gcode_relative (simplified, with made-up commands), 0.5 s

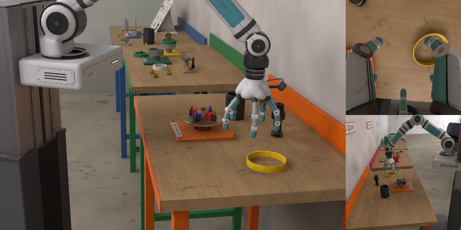R 631 107 100, -2 -1 -100, -36 -93 1, 144, tips 0 -80 147, 76 -25 146, 47 65 147, -47 65 147, -75 -24 147. Base. Camera 788 -1283 595, -27 91 -32, 96 29 1

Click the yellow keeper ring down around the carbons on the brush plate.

G91 G1 X57.9 Y-62.2 Z-49.7 A0.4 B-0.6 C0.0 S144.3
